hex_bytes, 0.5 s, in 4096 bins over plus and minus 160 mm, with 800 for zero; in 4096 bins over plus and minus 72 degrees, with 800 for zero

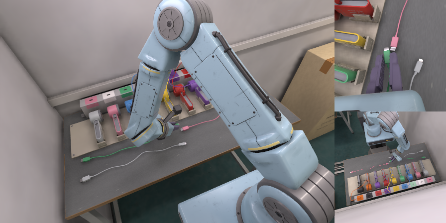R -12 581 454, 54 64 55, 69 4 -73, 11. Base. Camera 640, -6 73 68, 100 8 0

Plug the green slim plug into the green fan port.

A76B23838729691A4FFFF800800800
